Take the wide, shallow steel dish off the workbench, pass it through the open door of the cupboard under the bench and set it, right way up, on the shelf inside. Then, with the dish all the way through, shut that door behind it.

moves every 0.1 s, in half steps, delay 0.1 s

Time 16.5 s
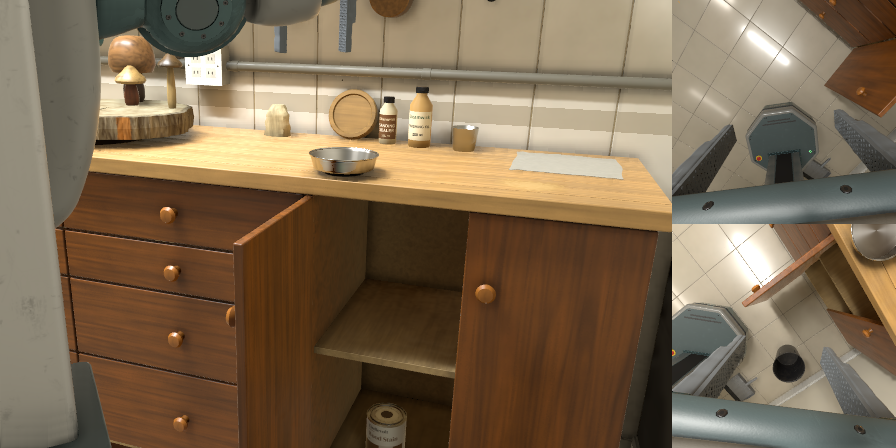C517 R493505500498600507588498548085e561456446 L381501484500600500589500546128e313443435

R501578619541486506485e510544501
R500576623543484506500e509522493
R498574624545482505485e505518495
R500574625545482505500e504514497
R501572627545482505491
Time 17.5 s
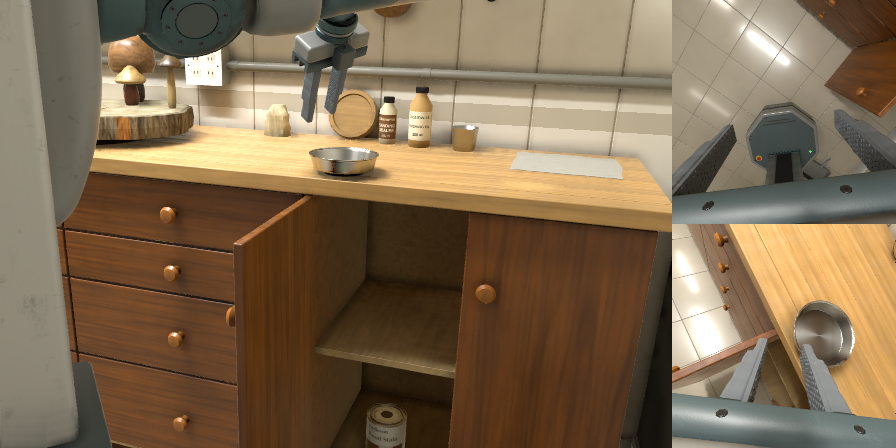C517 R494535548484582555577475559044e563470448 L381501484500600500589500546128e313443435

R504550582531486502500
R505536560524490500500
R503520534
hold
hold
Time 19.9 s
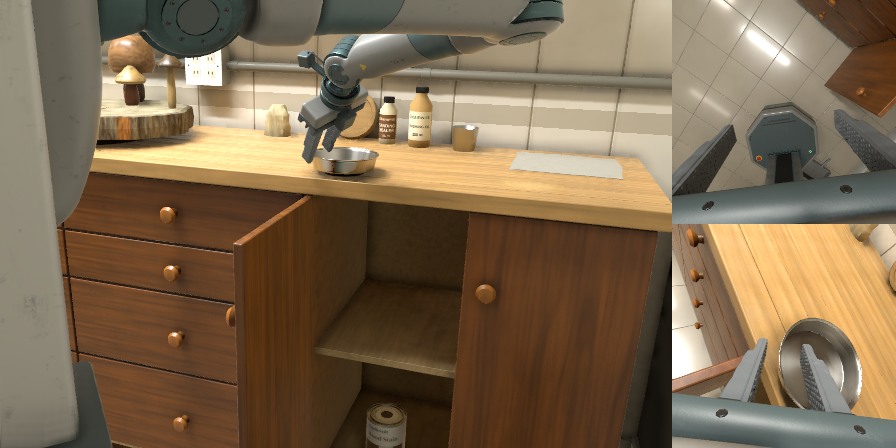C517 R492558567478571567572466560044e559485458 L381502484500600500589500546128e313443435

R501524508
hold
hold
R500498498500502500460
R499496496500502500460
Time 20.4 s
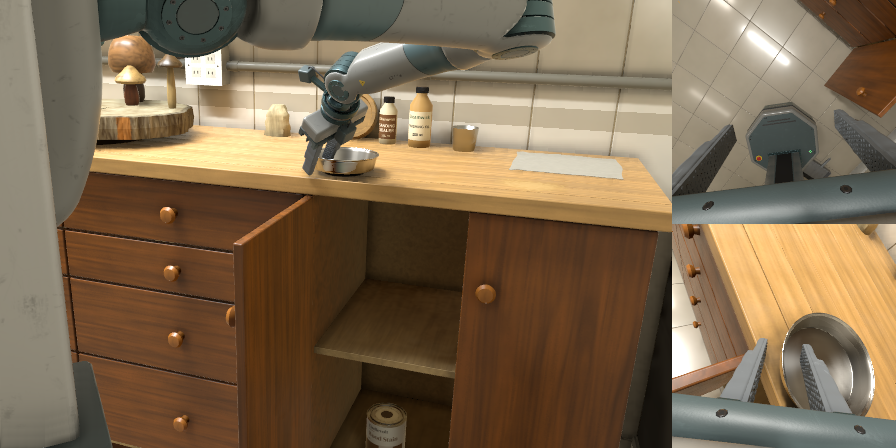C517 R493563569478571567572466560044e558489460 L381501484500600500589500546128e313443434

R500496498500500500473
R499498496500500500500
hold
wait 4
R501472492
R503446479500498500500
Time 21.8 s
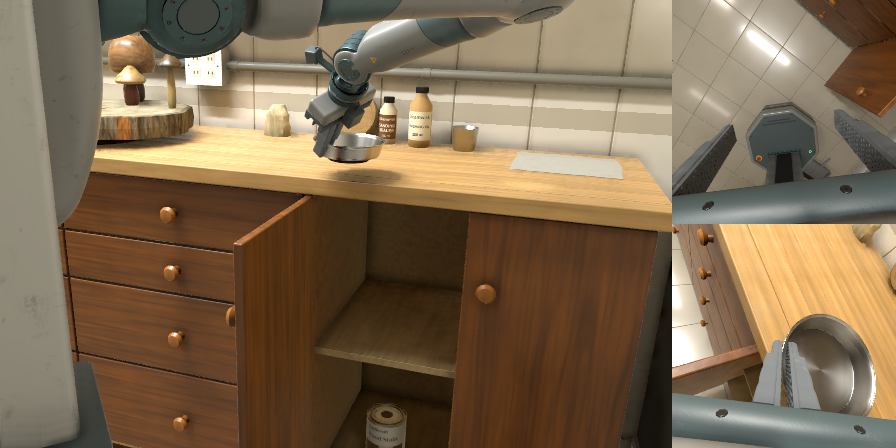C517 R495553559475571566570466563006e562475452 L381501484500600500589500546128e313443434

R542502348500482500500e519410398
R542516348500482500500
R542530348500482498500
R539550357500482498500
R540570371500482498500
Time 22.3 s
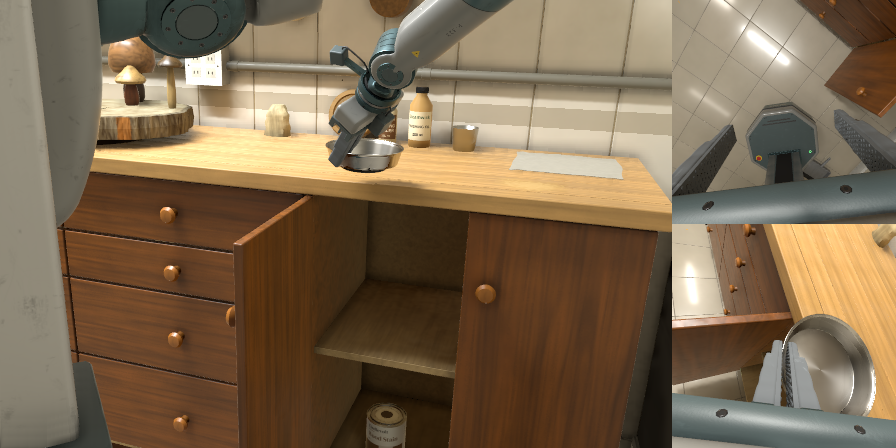C517 R504554532467571563562466571006e566458432 L381502484500600500589500546128e313443434

R538594401500484500500
R538608430500486500500
R534610459500488500500
R529598478500492498500
R518568487
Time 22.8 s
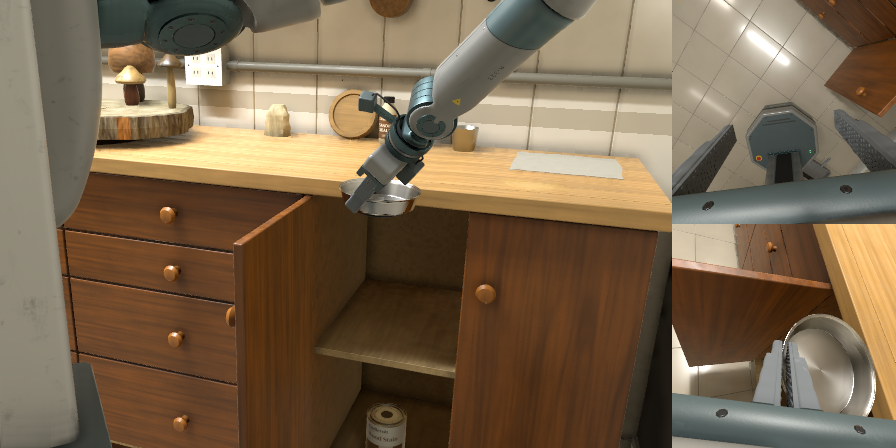C517 R512571513460570559555466577006e571466420 L381501484500600500589500546128e313443435

L497498496
hold
hold
hold
hold
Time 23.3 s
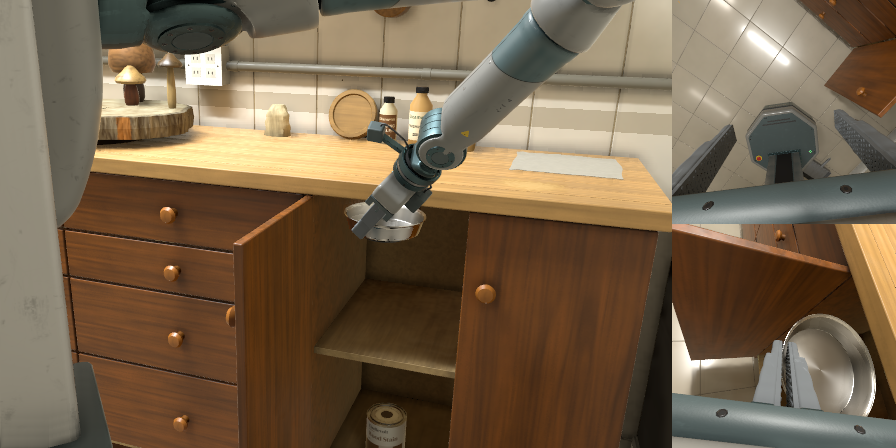C517 R514580512460571558553467578006e572473420 L381501484500600500589500546128e313443434

hold
R500502498 L499504496
R500512498e500518502 L499514496e503518504
R500526498e500532502 L497530496e502532502
R500540498e500546502 L497544496e504548501
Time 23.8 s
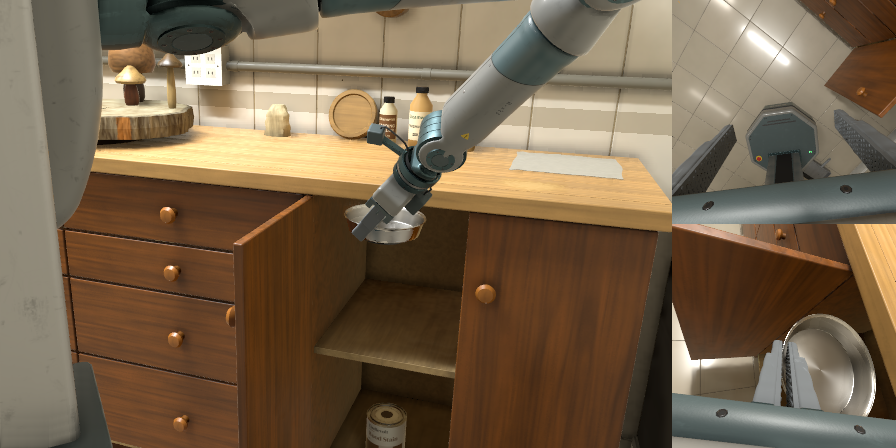C517 R514581512460571558553467578006e572473420 L381502484500600500589500546128e313444435

R500552498e500560502 L498556498e502558502
R500562498e502570502 L500564498e503564504
R500560498e502570500 L499564496e503564504
R500560498e500570502 L499564496e503564504
R500558498e500564502 L499560496e503562504
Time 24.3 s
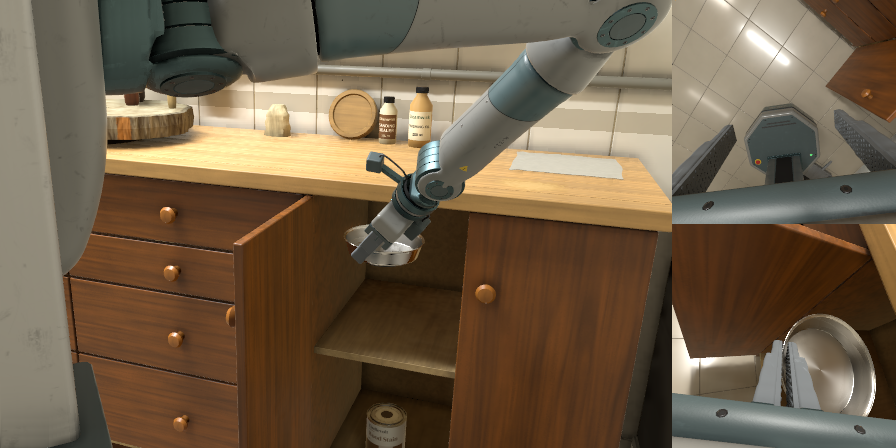C517 R514593512460571558553467578006e572484421 L381514484500600500589500546128e312454435

R499554496e500560502 L497556496e503560504
R500550498e500558500 L499552496e503556504
R500546498e500554500 L499550496e504554501
R500548498e500558500 L499552496e504556501
R500550498e500560500 L499554496e504558501
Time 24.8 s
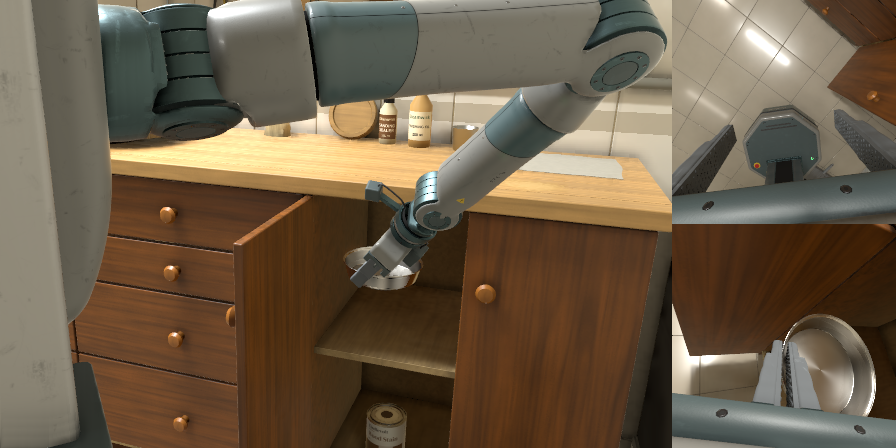C517 R514604512460571558553467578006e572495421 L381525484500600500589500546128e312465435

R500552498e500560500 L499556496e504560501
R500556498e500562500 L500558498e505562503
R500556498e500564500 L500558498e503562504
R500554498e500560500 L498554498e503558504
R500550498e500556500 L497552496e502556502
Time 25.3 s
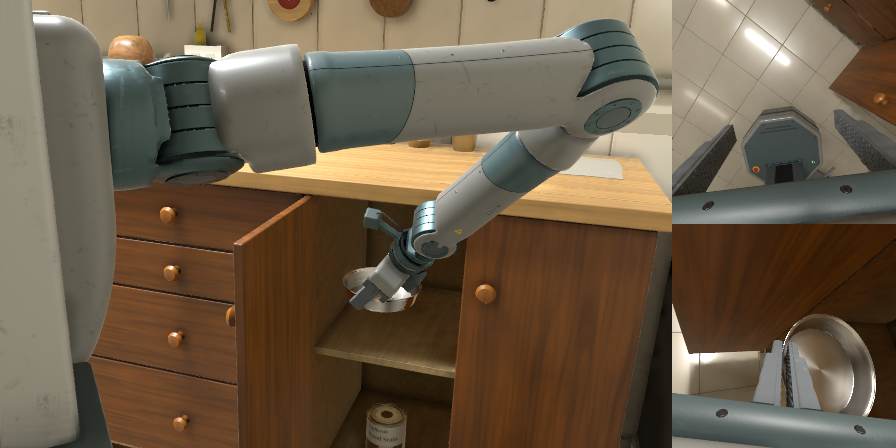C517 R514616512460571558553467578006e572507421 L381537484500600500589500546128e312477435

R500550498e500558500 L497552496e502558502
R500548498e500556500 L499552496e504558501
R500540498e500548498 L499544496e506554501
R500528498e500536500 L500532498e506540501
Re500522498
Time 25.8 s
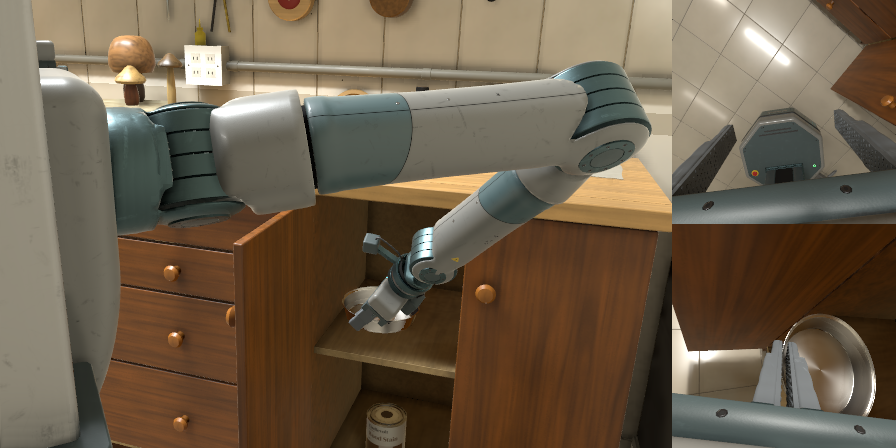C517 R514626512460571558553467578006e572517421 L381547484500600500589500546128e312488435

R500504498
hold
R500498498 L499500496
hold
hold
R504506530502502498500
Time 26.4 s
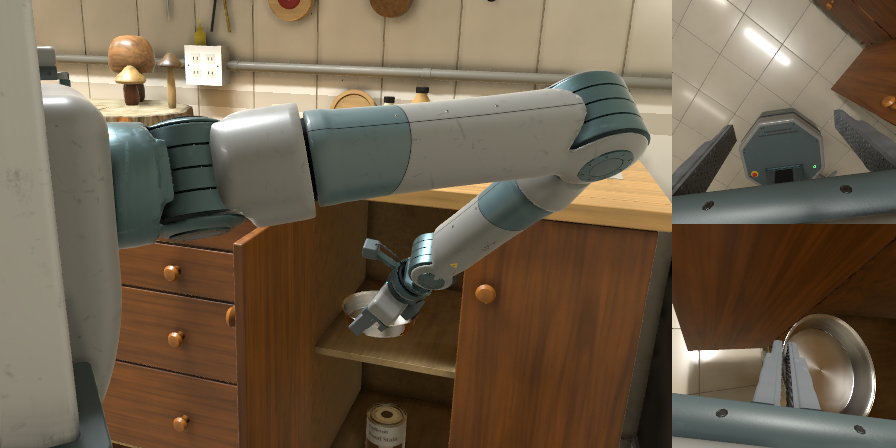C517 R514627512460571558553467578006e572520420 L381548484500600500589500546128e313490435

R509518563501506496500
R515532599499510496500
R515540617499514496500
R515542627499518496500
R514542633499520496500
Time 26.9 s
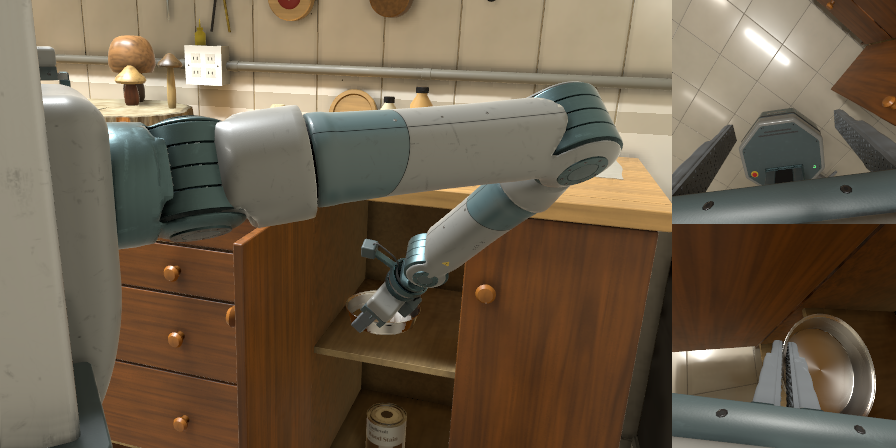C517 R516632524463572558556467576006e570523431 L381548484500600500589500546128e313490435

R512544634499524496500
R510546636501526496500
R506546637502528498500
R504544639502528498500
R502544637502530498500
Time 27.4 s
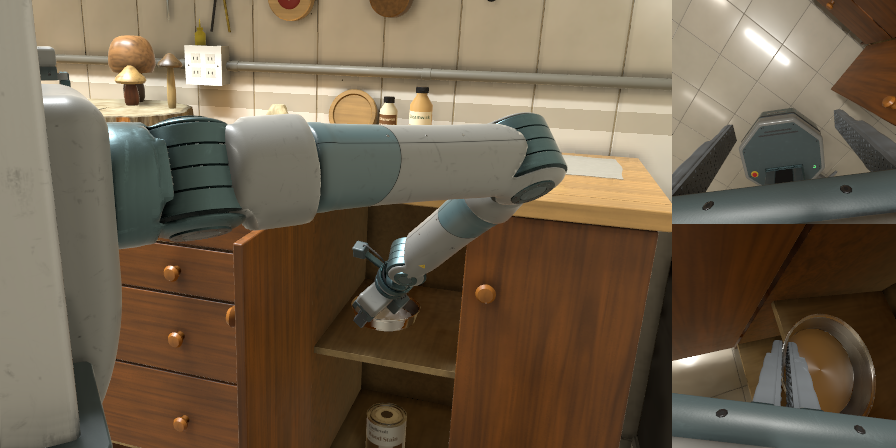C517 R518643553474574563567467566006e562534451 L381548484500600500589500546128e313490435

R500546635502532498500
R500548634502534498500
R499550630504532497500
R500550621504530497500
R502550609502528498500
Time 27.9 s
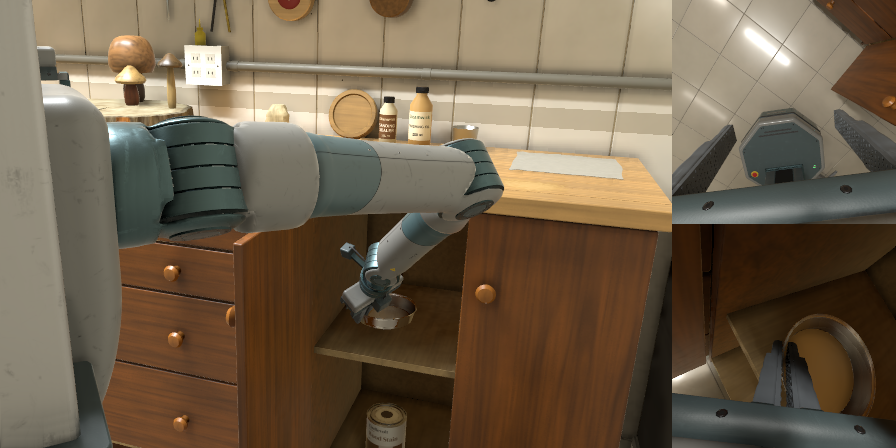C517 R517654579488574566579467551006e548546471 L381548484500600500589500546128e313490434

R504548592502524498500
R503544576502518498500
R504538556504512497500
R504532540504508497500
R504518524502506498500
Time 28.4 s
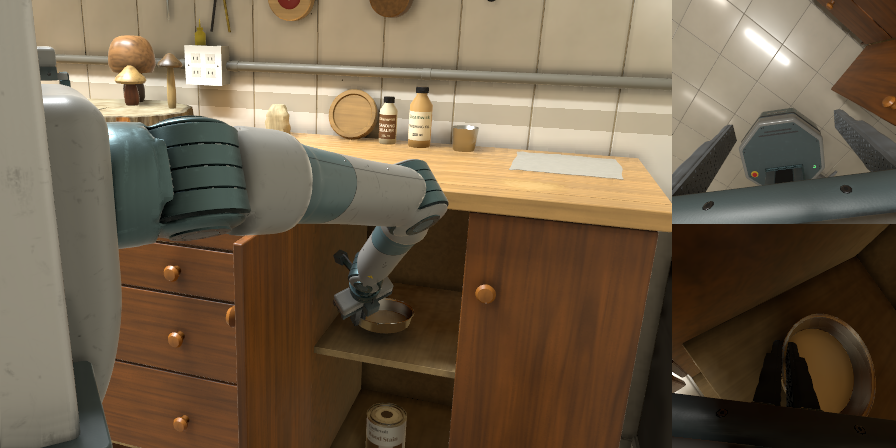C517 R518664595496574568585467541006e531557485 L381548484500600500589500546128e313490434

R504508512
hold
R502494500
R500494498
hold
hold
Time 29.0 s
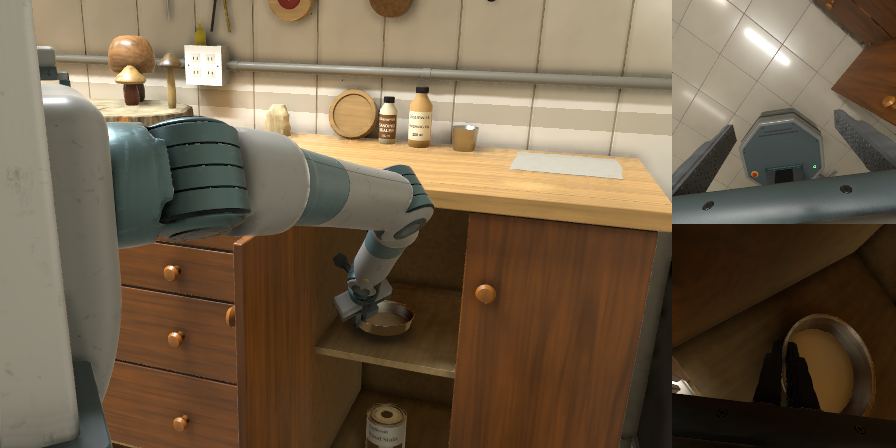C517 R518667598498574568586467539006e526560488 L381548484500600500589500546128e313490434

R499500496
R499504496
R500508498
R500510498
R500510498
R500510498
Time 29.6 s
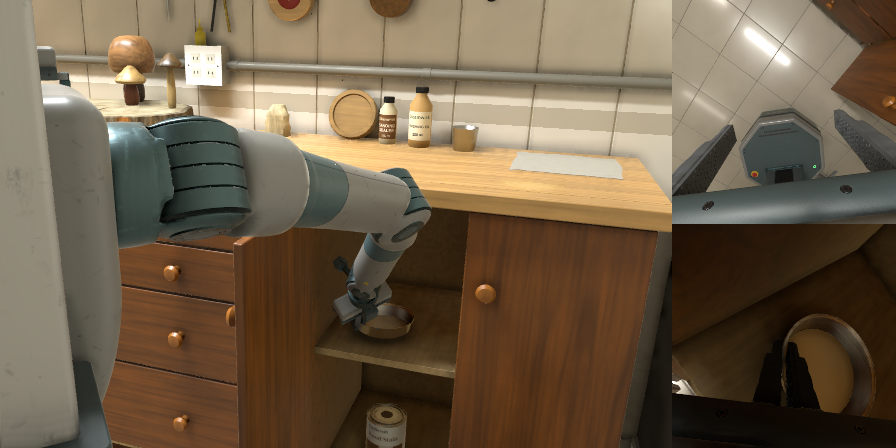C517 R518669598498574568586467539006e525561488 L381548484500600500589500546128e313490435

R499494496
hold
hold
hold
hold
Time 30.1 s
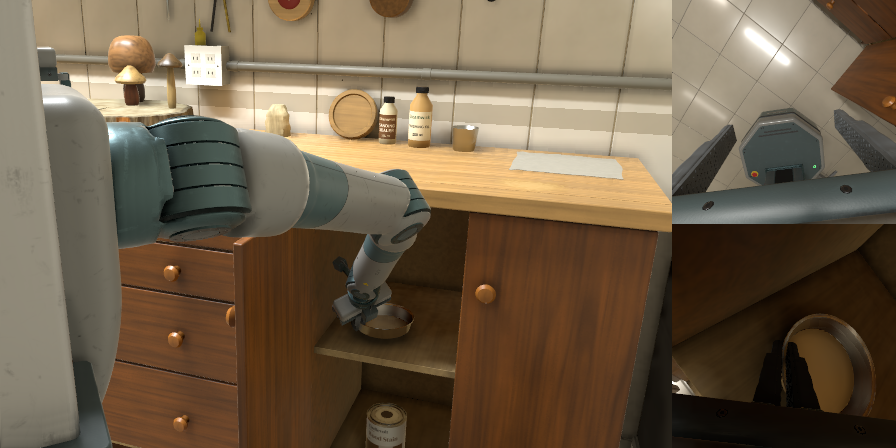C517 R518669598498573568586467539006e525562488 L381549485500600500589500546128e313490435

hold
R500496498500500500522
hold
hold
hold
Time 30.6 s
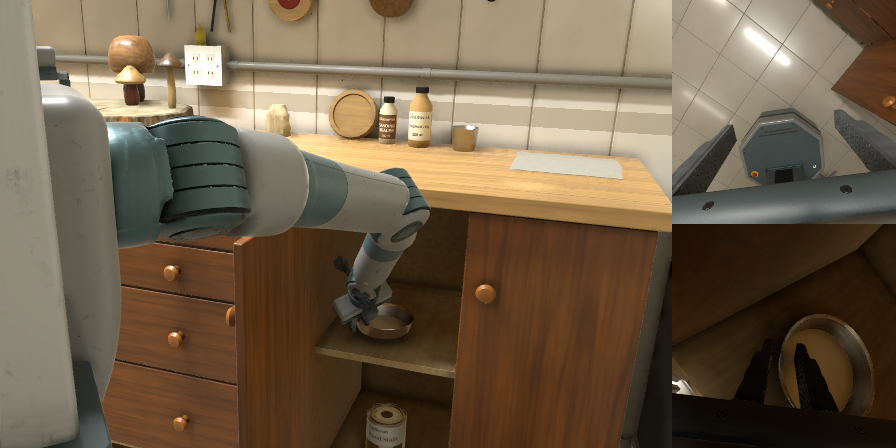C517 R518669598498574568586467539028e525562488 L381548484500600500589500546128e313490435

R499496496
R498480488
R497458478
R494432460
R488410445498498500500
R479400424498496500500
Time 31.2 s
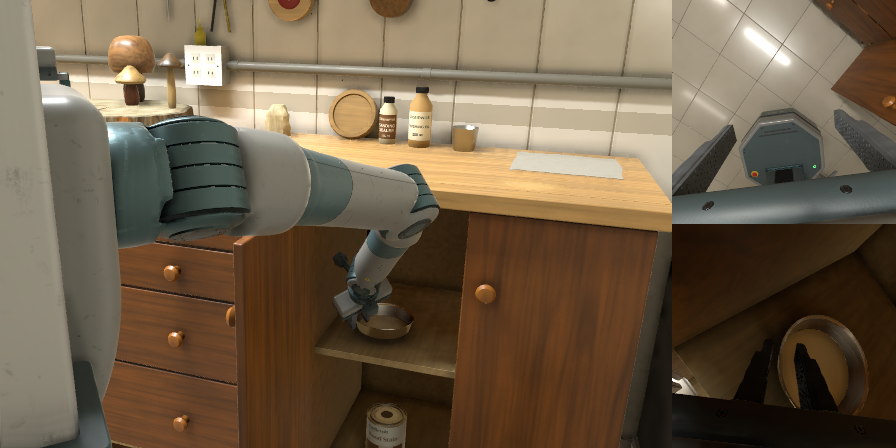C517 R518665595498574568586467539028e530558486 L381549484500600500589500546128e313490435

R470398409496494501472
R462406394496492501500
R459414385494492501500
R456414383494492501500
R457410385
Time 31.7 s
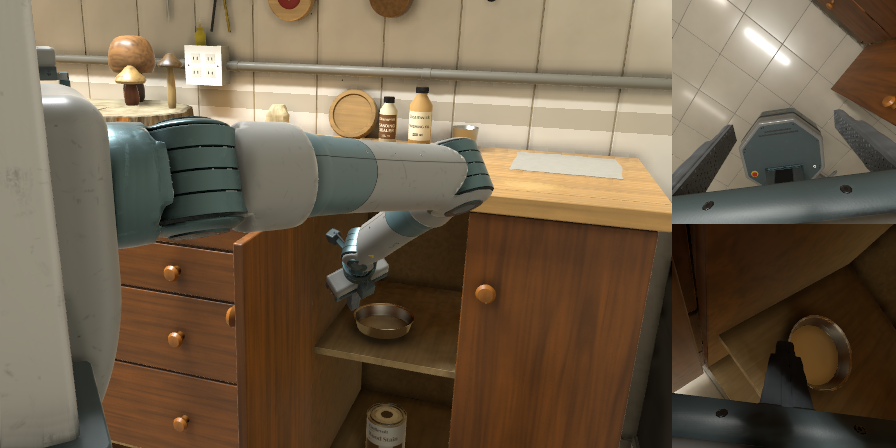C517 R513646579496575566585467542000e547545473 L381548484500600500589500546128e313490435

R458400397
R464390408498498502500
R471376425500500502500
R477368439502502502500
R481360452504506501500
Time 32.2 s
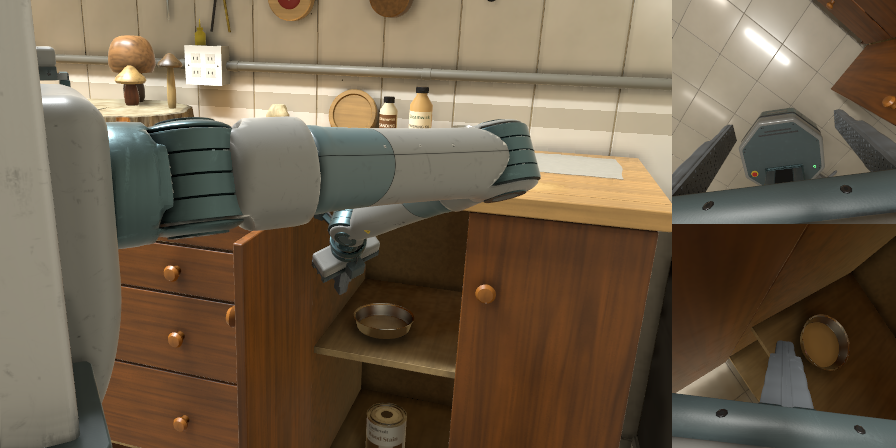C517 R506627560495576565584468544000e559536458 L381548484500600500589500546128e313490435

R485356464505506503500
R486354474507508503500e520486461
R487354480507508503500e516492469
R479354483506508501500e510496482
R467356483506508501500
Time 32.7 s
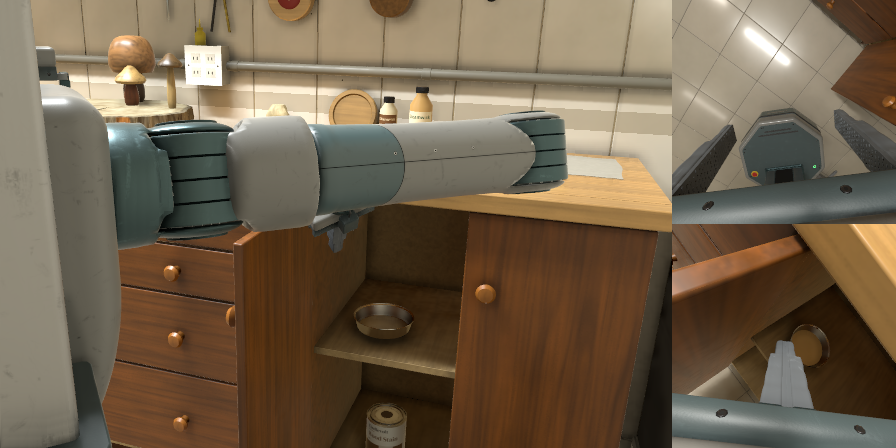C517 R503603553496574567586468540000e564532448 L381549484500600500589500546128e313491435

R447366482504506501500
R424380481505506503500
R400406480501502504500
R380434481498500502500
R369474475492498501500
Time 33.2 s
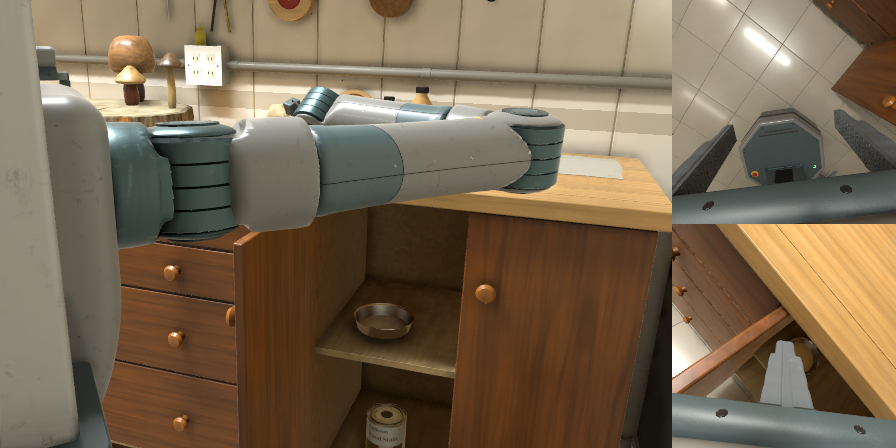C517 R492575550498571570588469535000e562531452 L381548484500600500589500546128e313490435

R366508471488498500500
R383546461483500496500e428508602
R404578454481502493500e432510587 Le502500502
R434596449480502491500
R460600451480502491500
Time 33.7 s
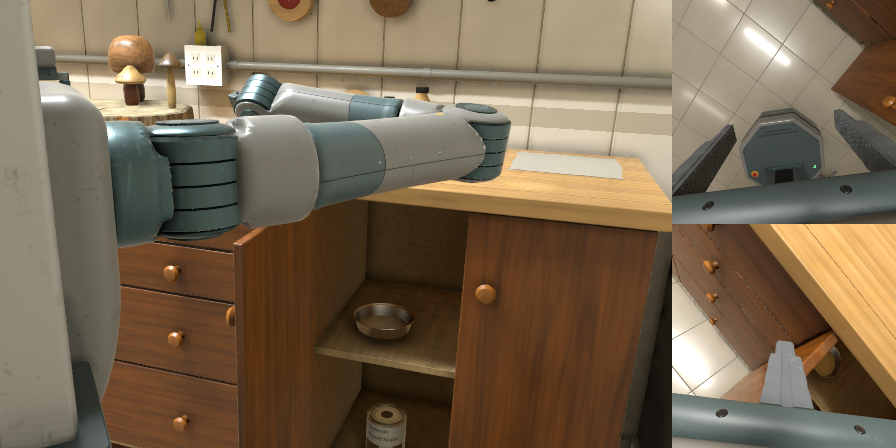C517 R469577544499577564588471537000e549533472 L381548484500600500589500546128e313490435

R480578462485502492500
R492548475489502496500
hold
hold
hold
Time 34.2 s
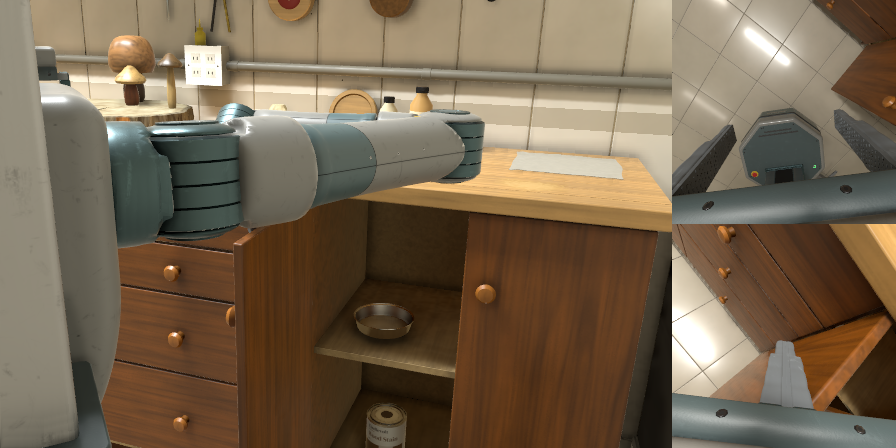C517 R464591538503583556587470539000e544535478 L381548484500600500589500546128e313490435

hold
R525498480500502498500
R555498464498504498500
R591498448497508496500
R617498440495510495500
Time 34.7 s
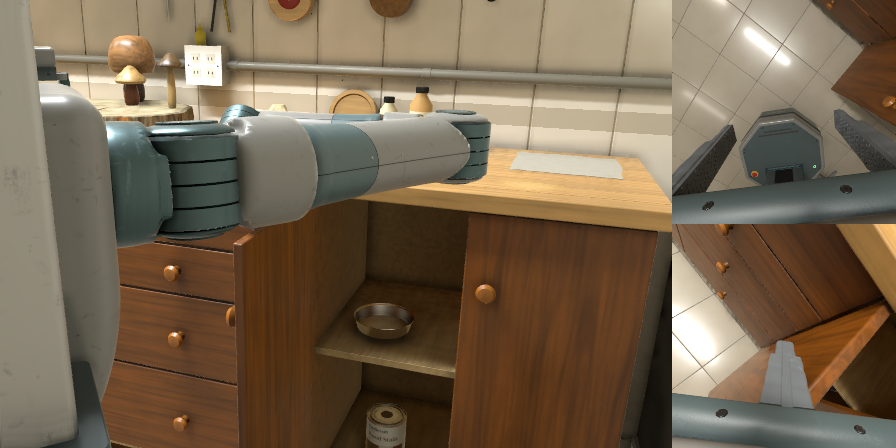C517 R468592535504583556587470538000e546535476 L381549485500600500589500546128e313490435

R637500439495512493500
R646498446495514491500
R652498459497516490500
R654498475499516490500e560488386
R655498495501516490500
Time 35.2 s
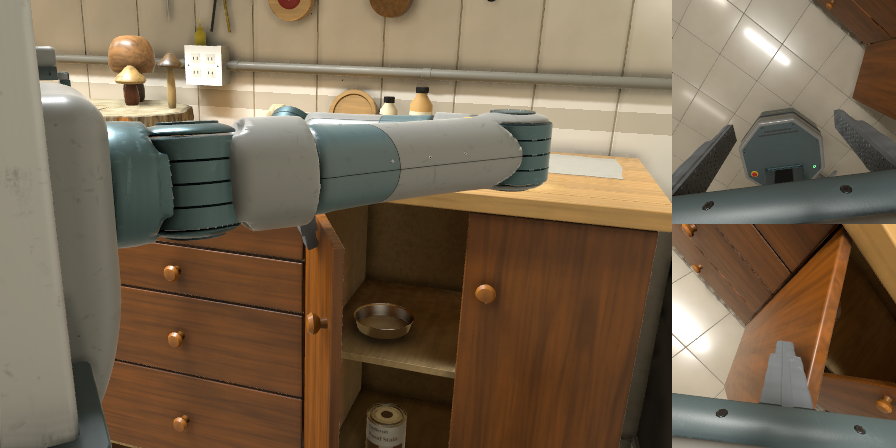C517 R495592526513584552589467531000e560532455 L381548484500600500589500546128e313490435

R656498513502516490500
R653498534502514490500
R647498549504514489500e519494449
R634496561507512491500e510500470
R619496567507512491500
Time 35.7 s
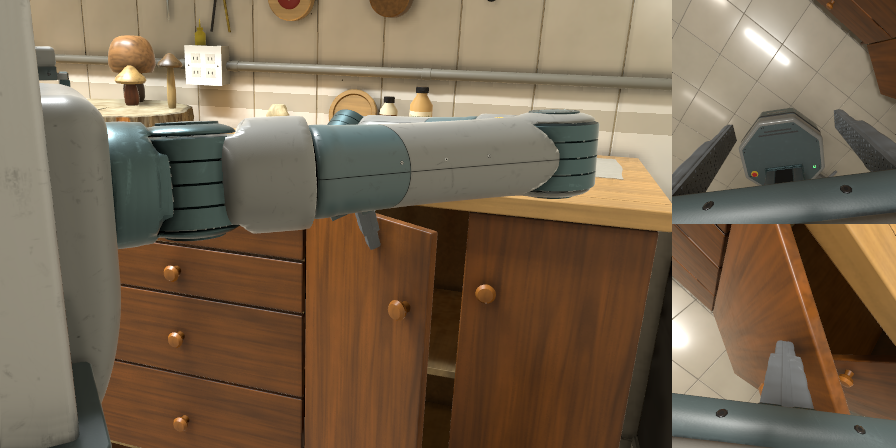C517 R524592531523583551589461523000e568530437 L381548484500600500589500546128e313490435

R599496568507510493500
R580496563507508493500
R559496556507506495500
R543494546
R527494530
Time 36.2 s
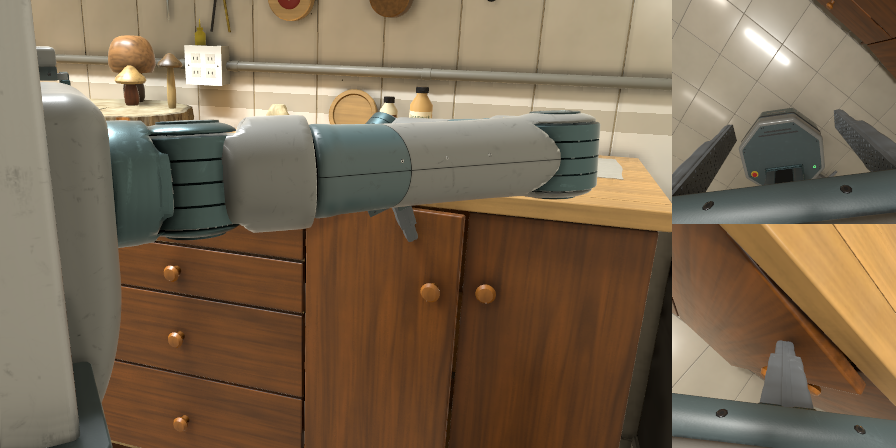C517 R542592543530579553589456515000e568530437 L381549484500600500589500546128e313490435

hold
R505496503
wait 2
R500498498
R500498502
R503496508
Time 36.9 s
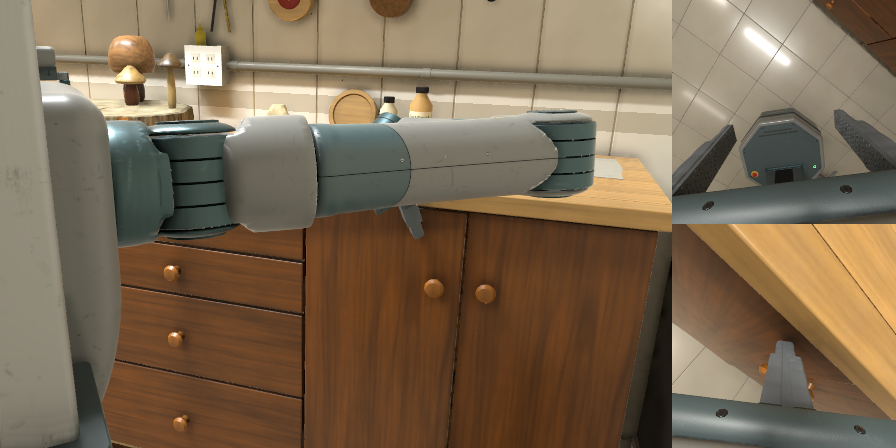C517 R544592546531579554588456515000e568530438 L381548484500600500589500546128e313490435

R504496512
R504496514
R504496514
R504496512
R500496498
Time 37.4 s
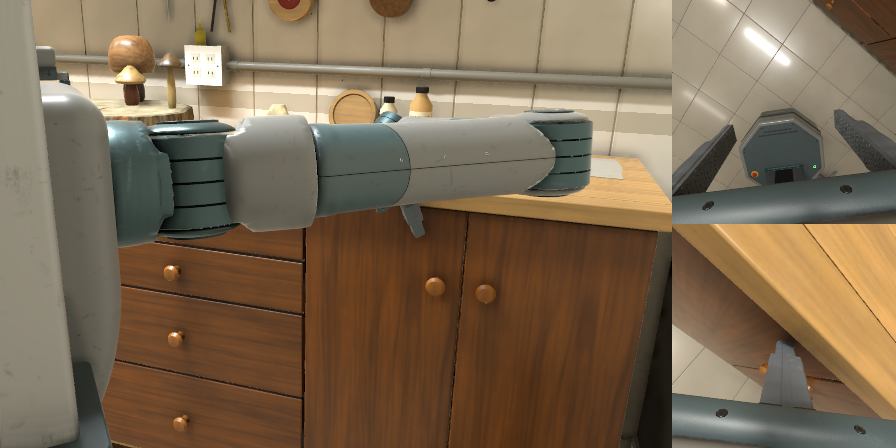C517 R545592548531579554589456515000e568530439 L381548484500600500589500546128e313490435

hold
hold
hold
hold
hold
R490498473502500498520
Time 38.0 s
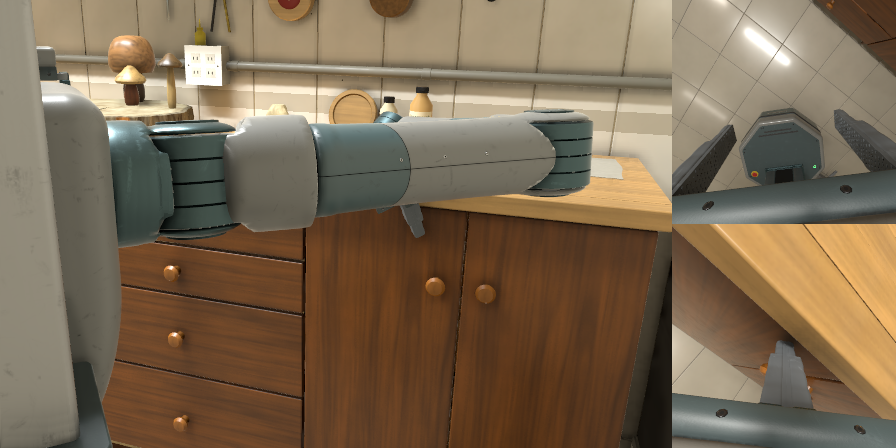C517 R545592548531579554589456515000e568530439 L381548484500600500589500546128e313490435

R482498448502500498540
R474498419502500500540
R469498401500500500540
R466498396500500500540
R466498396500500500540e512494446
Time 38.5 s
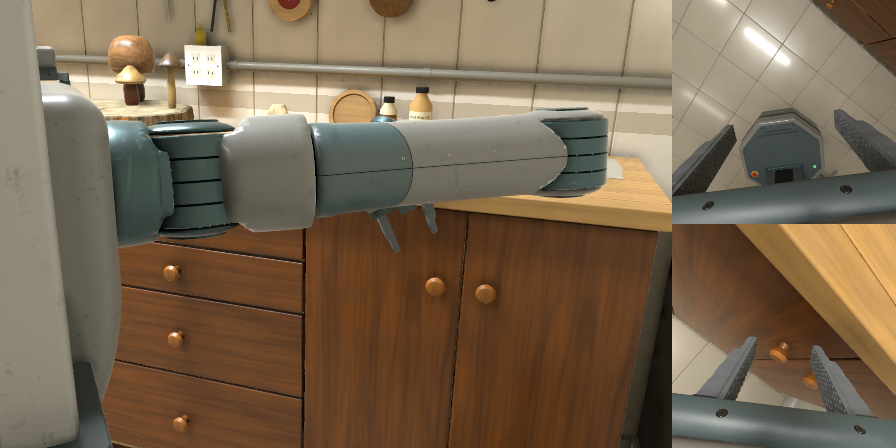C517 R541592537531578554588455514081e570528433 L381548484500600500589500546128e313490435

R468498404500500500540e512498446
R471498415500500500518
R481500440
R489498465
hold
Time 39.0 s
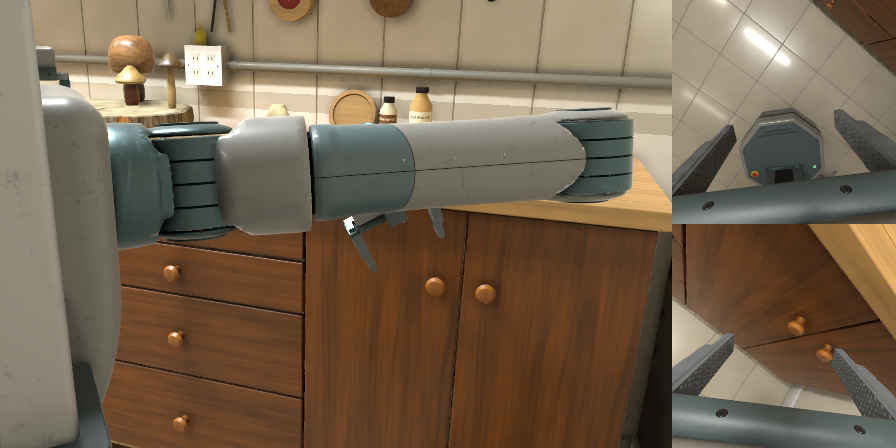C517 R536592521531578555588455514128e572527423 L381548484500600500589500546128e313490435

hold
hold
hold
hold
hold
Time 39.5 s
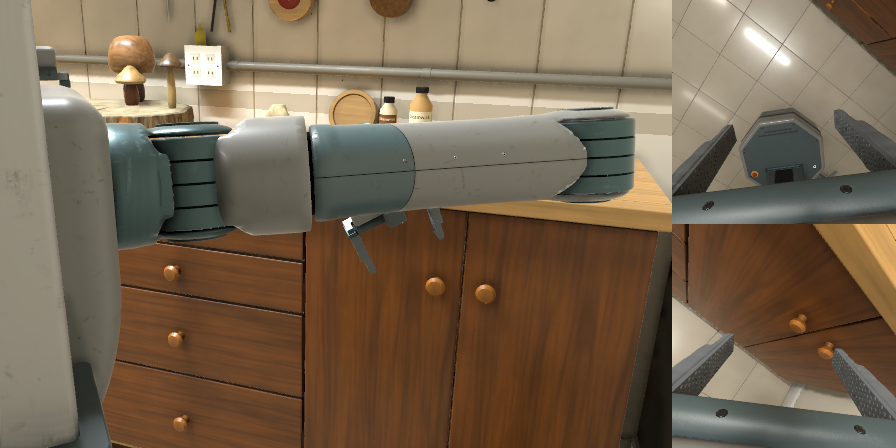C517 R536592520531578554588455514128e572527422 L381548484500600500589500546128e313490435

hold
hold
hold
hold
hold
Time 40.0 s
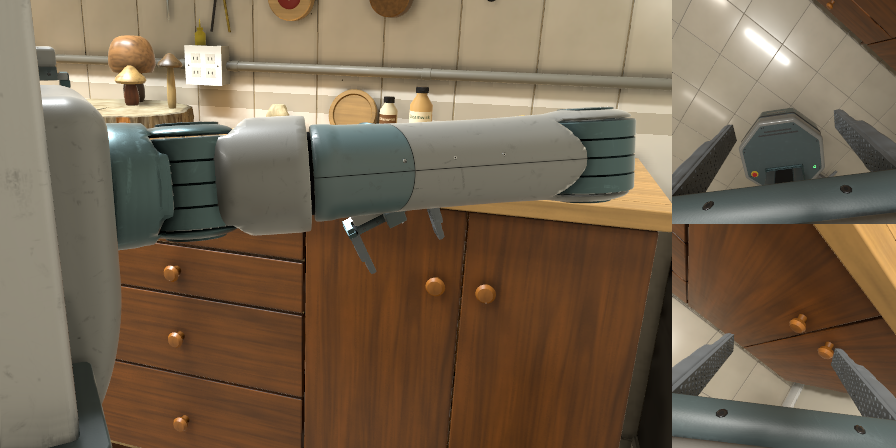C517 R536592520531578554588455514128e572527422 L381548484500600500589500546128e313490435

done
